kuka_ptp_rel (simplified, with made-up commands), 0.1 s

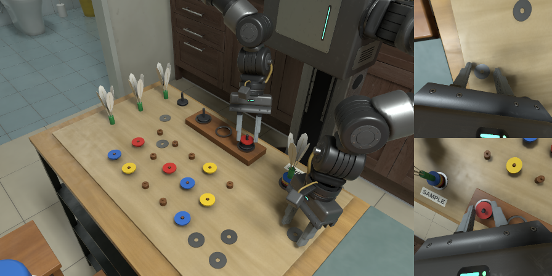R joints 107 -10 -112 105 -53 -13 -21, 457 121 70, 30 30 -91, 70 -71 0, 36. L joints 106 52 -124 101 -55 -2 -57, 560 391 33, 25 -7 -97, -26 -97 0, 50. Torso joints 616. Base. Camera 969 605 648, -47 -61 -64, -80 61 0

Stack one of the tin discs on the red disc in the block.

R: PTP_REL {A1 -0.37, A2 -0.20, A3 -0.20, A4 -0.34, A5 0.10, A6 -0.22, A7 -0.19}
R: GRIP(31.9)
L: PTP_REL {A1 -0.37, A2 -0.01, A3 -0.02, A4 -0.12, A5 0.29, A6 -0.21, A7 -0.12}
